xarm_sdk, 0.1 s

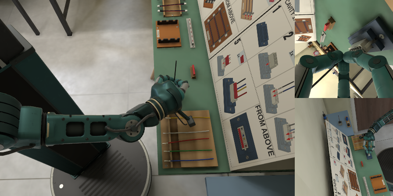R 148 368 835, -37 74 -57, -65 -64 -41, 2, tips 0 -10 153, 7 4 151, -8 5 152. Base. Camera 362 77 1409, -36 30 -88, 71 70 -5
arm.set_servo_cartesian([147.8, 367.9, 834.7, -143.8, 45.5, -17.7])
arm.set_gripper_position(9)
arm.move_thumb(0.0, -9.9, 152.6)
arm.move_index(6.7, 3.9, 150.7)
arm.move_middle(-8.4, 4.8, 152.5)
base.move(0.0, 0.0, 0.0)

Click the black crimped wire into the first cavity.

arm.set_servo_cartesian([147.7, 367.9, 834.0, -143.9, 45.4, -17.7])
arm.set_gripper_position(23)
arm.move_thumb(0.0, -10.7, 152.3)
arm.move_index(8.0, 5.0, 150.9)
arm.move_middle(-9.4, 5.8, 152.5)
